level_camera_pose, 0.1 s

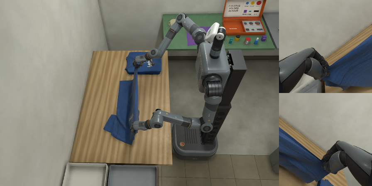R -101 1534 1375, -35 94 -1, -94 -35 2, 0, tips 16 36 124, 24 51 125, 6 51 125, -13 48 121. L -108 1532 767, -35 94 1, 94 35 -1, 0, tips 16 -38 125, 24 -54 125, 6 -52 127, -13 -48 121. Base. Camera 1758, -4 81 58, 100 5 0
R475883594465594499406465502000t500500500i500500500m500500500r500500500 L473883442465594501594535499000t500500500i500500500m500500500r500500500 B500500500

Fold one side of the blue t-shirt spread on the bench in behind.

R468879594465594500406465502000t505531486i499480491m500491495 L466878442465594501594535499000t505468485i499519491m500513493
